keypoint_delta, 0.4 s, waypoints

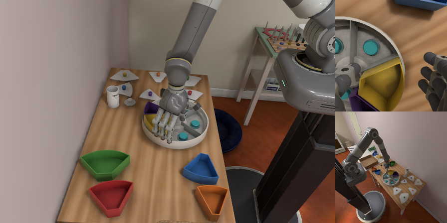R 84 706 742, 4 100 -3, -58 -1 -82, 117, tips 0 -71 176, 30 69 178, 0 69 178, -30 69 178. Camera 812, 6 65 76, 100 -9 0

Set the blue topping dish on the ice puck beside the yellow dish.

R580518391492504503566487457t500500500i500501500m500500500r500501500
